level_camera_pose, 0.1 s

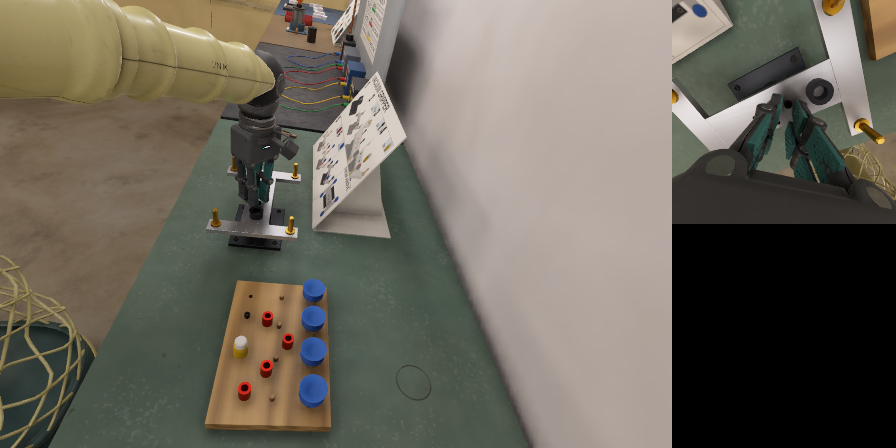R -96 433 606, -1 100 0, -64 -1 -77, 16. Camera 1390, 11 62 77, 99 -17 0
R476608402499600500436499423016

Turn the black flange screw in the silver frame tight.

R475608400499600500473500404016
